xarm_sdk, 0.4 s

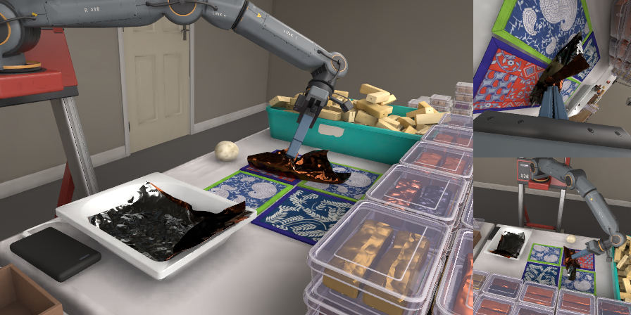R 669 330 52, -1 -71 -70, 42 -64 65, 2. Camera 1018 -476 352, -50 79 -34, 84 55 4
arm.set_servo_cartesian([669.1, 330.2, 52.5, 137.2, 17.6, 17.6])
arm.set_gripper_position(11)

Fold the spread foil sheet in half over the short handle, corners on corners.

arm.set_servo_cartesian([669.7, 325.6, 67.2, 137.3, 21.8, 17.7])
arm.set_gripper_position(28)
